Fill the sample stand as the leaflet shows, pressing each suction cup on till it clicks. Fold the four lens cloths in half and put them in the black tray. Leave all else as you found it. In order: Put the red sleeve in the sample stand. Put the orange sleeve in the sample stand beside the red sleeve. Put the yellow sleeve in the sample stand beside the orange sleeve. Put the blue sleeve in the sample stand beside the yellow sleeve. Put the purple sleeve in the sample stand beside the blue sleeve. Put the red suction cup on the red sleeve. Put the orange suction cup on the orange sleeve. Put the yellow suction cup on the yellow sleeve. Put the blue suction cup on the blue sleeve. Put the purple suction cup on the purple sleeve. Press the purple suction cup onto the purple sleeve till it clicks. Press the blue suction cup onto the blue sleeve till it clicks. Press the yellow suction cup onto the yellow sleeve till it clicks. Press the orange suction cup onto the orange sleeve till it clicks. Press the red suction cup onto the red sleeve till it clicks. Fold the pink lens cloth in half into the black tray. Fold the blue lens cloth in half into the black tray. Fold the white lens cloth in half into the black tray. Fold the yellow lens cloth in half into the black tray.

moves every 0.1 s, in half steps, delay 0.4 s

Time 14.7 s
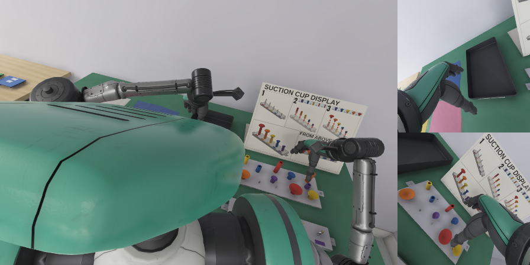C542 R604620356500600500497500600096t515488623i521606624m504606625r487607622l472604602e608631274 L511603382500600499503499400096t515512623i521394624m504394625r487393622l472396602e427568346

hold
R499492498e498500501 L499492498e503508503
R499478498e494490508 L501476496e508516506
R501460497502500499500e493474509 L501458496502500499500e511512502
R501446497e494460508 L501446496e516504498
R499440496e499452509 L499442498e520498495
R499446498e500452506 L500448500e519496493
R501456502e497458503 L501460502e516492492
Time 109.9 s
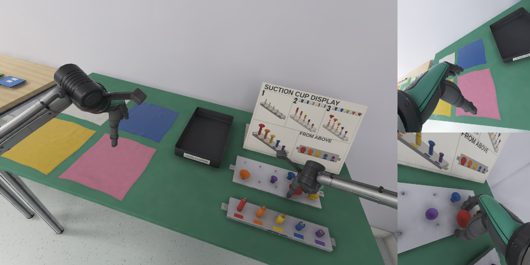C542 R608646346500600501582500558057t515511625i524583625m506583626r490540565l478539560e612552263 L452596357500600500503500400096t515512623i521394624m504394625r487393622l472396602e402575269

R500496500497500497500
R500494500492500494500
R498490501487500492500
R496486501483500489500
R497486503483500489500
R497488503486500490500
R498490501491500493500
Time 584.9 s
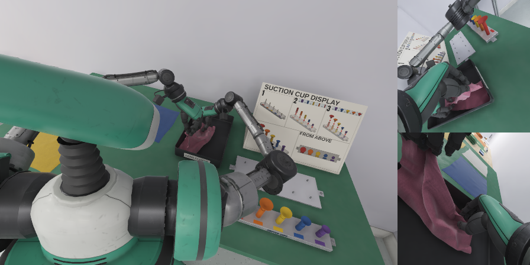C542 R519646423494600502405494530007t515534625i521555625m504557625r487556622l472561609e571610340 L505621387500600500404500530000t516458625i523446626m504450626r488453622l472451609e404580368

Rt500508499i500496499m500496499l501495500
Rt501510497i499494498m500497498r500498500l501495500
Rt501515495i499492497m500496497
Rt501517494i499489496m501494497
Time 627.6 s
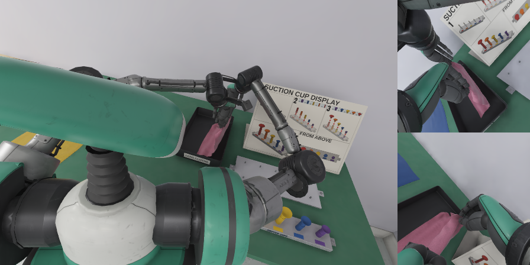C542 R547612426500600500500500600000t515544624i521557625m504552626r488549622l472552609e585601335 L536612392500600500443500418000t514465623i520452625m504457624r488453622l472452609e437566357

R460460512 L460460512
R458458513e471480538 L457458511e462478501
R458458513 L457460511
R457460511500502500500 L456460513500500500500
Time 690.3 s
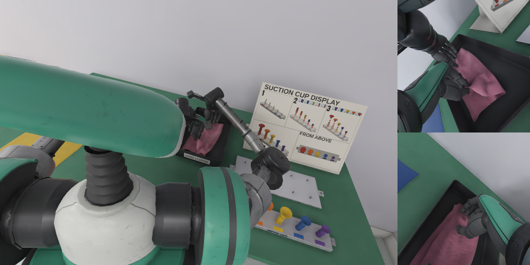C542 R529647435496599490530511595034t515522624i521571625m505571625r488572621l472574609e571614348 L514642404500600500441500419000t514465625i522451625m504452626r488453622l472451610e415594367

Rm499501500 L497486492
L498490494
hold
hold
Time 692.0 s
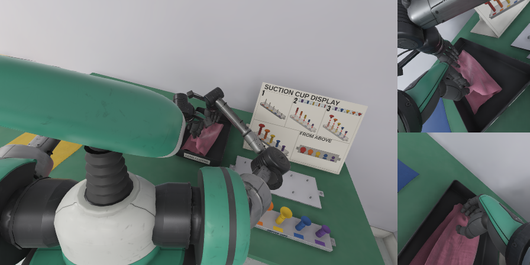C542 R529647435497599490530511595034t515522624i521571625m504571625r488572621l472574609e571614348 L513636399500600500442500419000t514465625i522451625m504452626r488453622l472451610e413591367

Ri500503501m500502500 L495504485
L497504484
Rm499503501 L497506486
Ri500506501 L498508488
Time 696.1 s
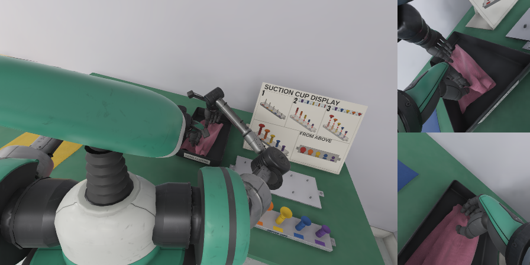C542 R529647435496599490530511595035t515522624i521571626m504571625r488572621l472574609e571614348 L512646397500600500442500419000t514463625i522450626m504450627r488453622l472451610e412596367

hold
L504504499
L508504497
L509502497
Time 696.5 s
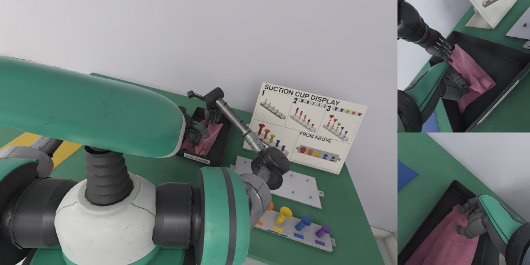C542 R529647435496599490530511595034t515522624i521571626m504571625r488572621l472574609e571614348 L512647397500600500442500419000t514463625i522450626m504450627r488453622l472451610e412596367

L512502498
L512502498
L511502496
L509502497
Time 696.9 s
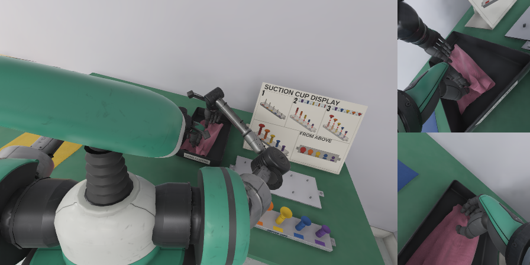C542 R529647435496599490530511595034t515522624i521571626m504571625r488572621l472574609e571614348 L513647396500600500442500419000t514463625i522450626m504451626r488453622l472451610e413596367

Ri499500500 L511504496
L512502498
L511502496
R499506498 L511502496
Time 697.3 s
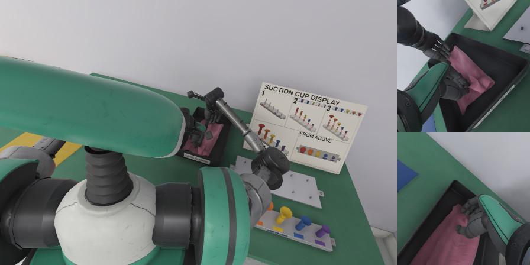C542 R529647435496599490530511595034t515522624i521571626m504571625r488572621l472574609e571614348 L515647396500600500441500419000t514463625i522450626m504451626r488453622l472451610e415596367

L511504496
Ri501501500 L512504498
L510502499
R500508500 L506502498
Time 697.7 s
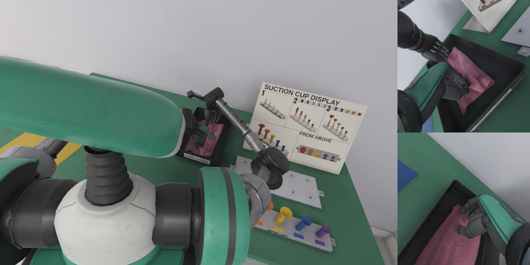C542 R529647435496599490530511595034t515522624i520571625m504571625r488572621l472574609e571614348 L517647395500600500442500419000t514463625i522450626m504451626r488453622l472451610e417597367

hold
hold
hold
R499506498 L500500500
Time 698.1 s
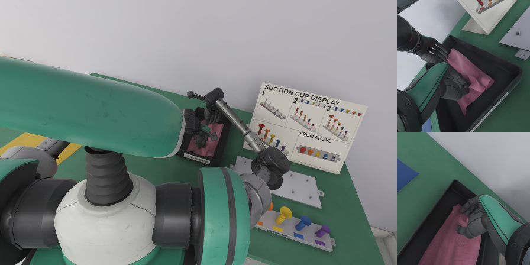C542 R529647435496599490530511595034t515522624i521571625m504571625r488572621l472574609e571614348 L519647394500600500442500419000t514463625i522450626m504451626r488453622l472451610e419597366

hold
Ri500502501 L500496500
L498492501
L496492501
L492494503
L490496501
Ri501502500 L488496502
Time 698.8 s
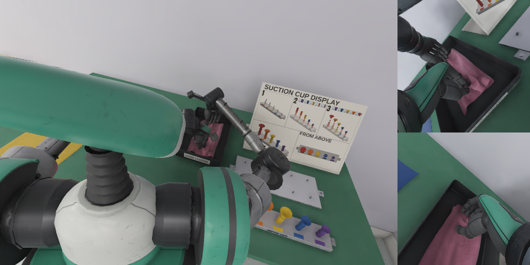C542 R529647435496599490530511595034t515522624i521571625m504571625r488572621l472574609e571614348 L519646394500600500441500419000t514463625i522450626m504451626r488453622l472451610e419597366

L488498502
L487500505
Ri500503501 L487500505
L486500503
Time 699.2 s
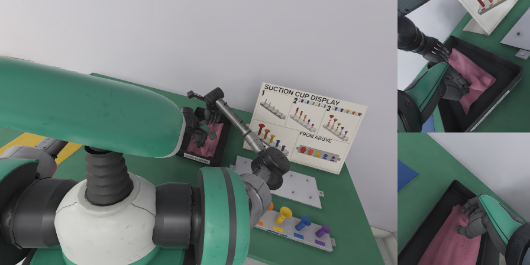C542 R529647435496599490530511595034t515522624i521571625m504571625r488572621l472574609e571614348 L518645394500600500442500419000t514463625i522450626m504451626r488453622l472451610e418596367

L488502502
L489502504
L493504505
L497506503
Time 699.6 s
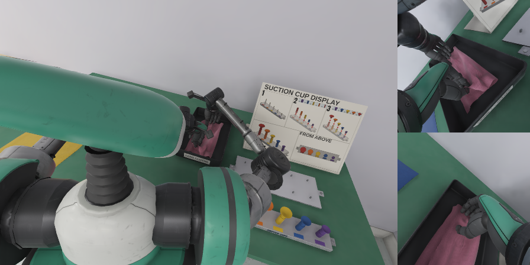C542 R529647435496599490530511595034t515522624i521571625m504571625r488572621l472574609e571614348 L515645395500600500442500419000t514463625i522450626m504451626r488453622l472451610e415596367

L499508503
hold
L501504502
Ri500503501
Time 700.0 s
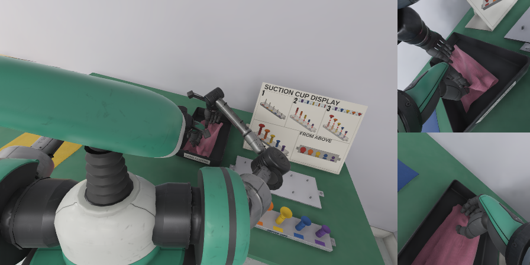C542 R529647435496599490530511595034t515522624i521571625m504571625r488572621l472574609e571614348 L513646396500600500441500419000t514463625i522450626m504451626r488453622l472451610e413597367

hold
L500500500
hold
hold
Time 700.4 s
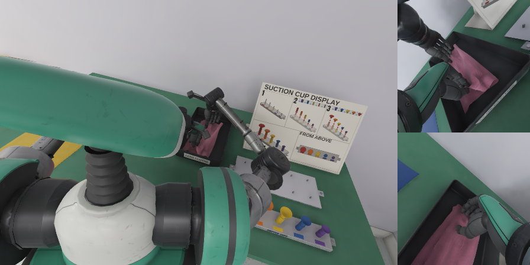C542 R529647435496599490530511595034t515522624i521571625m504571625r488572621l472574609e571614348 L513647396500600500442500419000t514463625i522450626m504451626r488453622l472451610e413597367

hold
L500498500t502487496i499506498m500504498r500499500l500499500
Ri501504500 L497498499t501496498i499497500m499495499r499492500l499495500
L497498497t501506499i499487501m499484501r500485500l499485500
Lt501510500i499484501m500487500r500483500l500483500
L499498498i500487499m501489499r501489500
L499496498r500494500l501494499
L499496496
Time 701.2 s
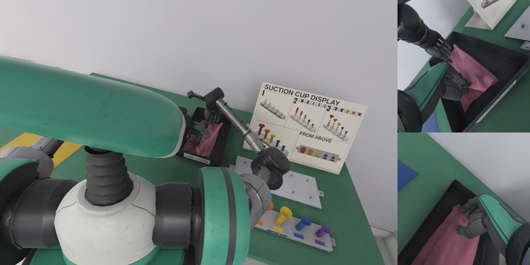C542 R529647435496599490530511595034t515522624i521571625m504571625r488572621l472574609e571614348 L513646396500600500442500419000t514463624i521449626m504448626r487448622l472447610e413597367

Ri500503501 L497498497m500499500
L497498499l500499500
L500496500
hold
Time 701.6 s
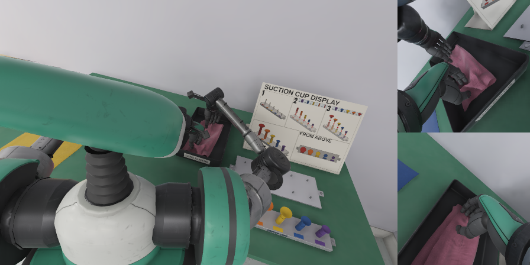C542 R529647435496599490530511595035t515522624i521571625m504571625r488572621l472574609e571614348 L512646395500600500442500419024t515473625i521434626m504434625r488433622l472432609e412597367

hold
hold
R498504501 L501496502
R498498501500500500500 L501492502
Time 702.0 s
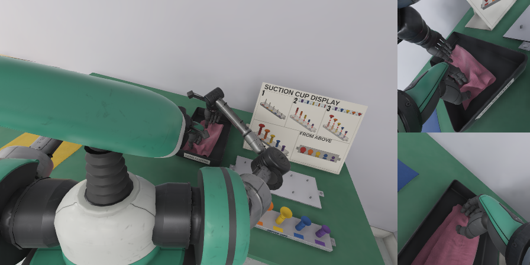C542 R529647435496599490530511595034t515522624i521571625m504571625r488572621l472574609e571614348 L512645395500600500442500419025t515473625i521433626m504434625r487433622l472431609e412597367

R500490500502500499500 L498486501
R499482498504498499500i500503501 L498480501
R499474498504498499500i499500500 L498474501
R497470499504498499500i500497499 L497472499t500502500i500498500m500498500r500498500l500498500e498480501
R497466499504494499500 L489466500500504500500t500504500i500495500m500495500r500495500l500495500
